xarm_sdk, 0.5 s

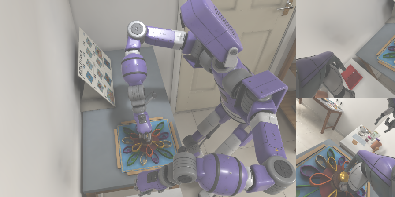R 449 -16 68, 0 1 -100, 19 98 1, 15, tips 14 26 124, 16 68 125, 7 45 63, -10 42 56. L 578 283 221, 0 0 -100, -87 50 0, 41, tips 15 -8 124, 15 -85 125, 6 -43 74, -10 -41 66. Base. Camera 742 635 1106, -29 -61 -74, -90 43 -1
right.set_servo_cartesian([448.5, -16.1, 67.5, 179.5, 0.0, 169.1])
right.set_gripper_position(132)
right.move_thumb(14.0, 26.2, 123.9)
right.move_index(15.9, 67.5, 125.3)
right.move_middle(6.6, 44.8, 62.8)
right.move_ring(-9.9, 42.2, 56.1)
left.set_servo_cartesian([578.4, 283.1, 221.1, -179.9, 0.4, -119.9])
left.set_gripper_position(360)
left.move_thumb(14.9, -8.5, 124.2)
left.move_index(14.8, -84.8, 125.5)
left.move_middle(6.1, -43.4, 74.4)
left.move_ring(-9.7, -40.5, 65.6)
base.move(0.0, 0.0, 0.0)

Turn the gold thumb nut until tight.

right.set_servo_cartesian([448.4, -15.6, 67.2, 180.0, 0.2, 199.3])
right.set_gripper_position(179)
right.move_thumb(14.3, 21.8, 124.0)
right.move_index(16.3, 70.9, 125.3)
right.move_middle(6.6, 44.3, 63.4)
right.move_ring(-9.9, 41.2, 57.1)
left.set_servo_cartesian([578.3, 283.4, 221.0, -179.9, 0.4, -119.9])
left.set_gripper_position(359)
left.move_thumb(14.9, -8.6, 124.2)
left.move_index(14.8, -84.6, 125.5)
left.move_middle(6.1, -43.4, 74.5)
left.move_ring(-9.6, -40.5, 65.5)
